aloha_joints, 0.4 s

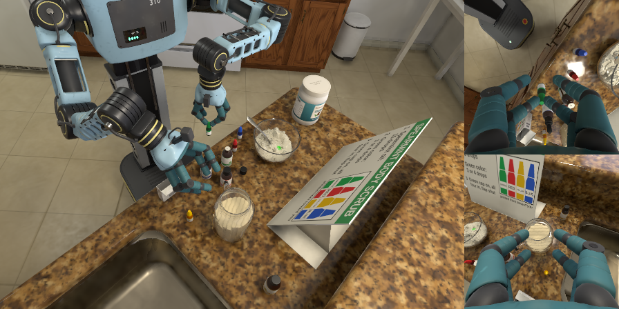R joints 49 13 -15 91 40 -85 79, 656 -120 1135, 62 45 -64, 59 -81 0, 36, tips 19 -26 131, 19 26 131, -19 26 131, -19 -26 131. L joints 84 25 -80 103 85 -98 -60, 428 39 1035, 0 0 -100, 73 68 1, 32, tips 19 24 131, 19 -24 131, -19 -10 127, -19 11 127. Torso joints 751. Base. Camera 947 -299 1681, -46 39 -80, 57 82 7
[1.457, 0.433, -1.399, 1.797, 1.489, -1.717, -1.041, 0.29, 0.019, 0.024, 0.131, 0.019, -0.024, 0.131, -0.019, -0.010, 0.127, -0.019, 0.011, 0.127, 0.856, 0.223, -0.259, 1.580, 0.690, -1.490, 1.376, 0.32, 0.019, -0.026, 0.131, 0.019, 0.026, 0.131, -0.019, 0.026, 0.131, -0.019, -0.026, 0.131, 0.751, 0.000, 0.000, 0.000]

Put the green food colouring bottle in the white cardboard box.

[1.458, 0.432, -1.399, 1.797, 1.489, -1.717, -1.041, 0.28, 0.019, 0.024, 0.131, 0.019, -0.024, 0.131, -0.019, 0.000, 0.123, -0.019, 0.001, 0.123, 0.856, 0.223, -0.259, 1.580, 0.690, -1.490, 1.376, 0.32, 0.019, -0.026, 0.131, 0.019, 0.026, 0.131, -0.019, 0.025, 0.131, -0.019, -0.026, 0.131, 0.751, 0.002, -0.006, -0.009]
